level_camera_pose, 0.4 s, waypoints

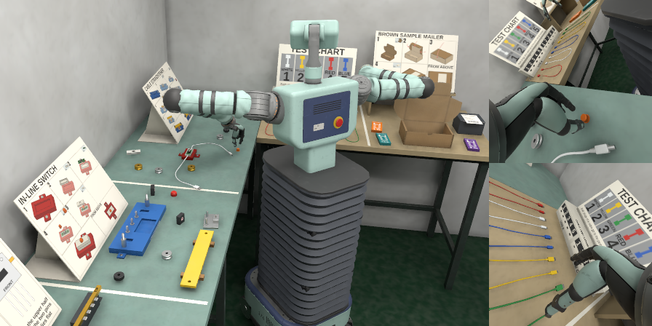R 529 835 2247, 0 100 0, -52 0 85, 81, tips 13 -10 103, 18 89 104, 3 90 105. L -3 932 1957, 0 100 1, -63 1 -78, 12, tips 12 -22 105, 13 -56 106, 6 -37 62. Base. Camera 970, 1 47 88, 100 -3 0
R632709812500600500448500585081t500500500i500500500m500500500 L499733739500600501437501422012t500500500i500500500m500500500 B500500500

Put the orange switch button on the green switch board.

L499739739499600500437500423012
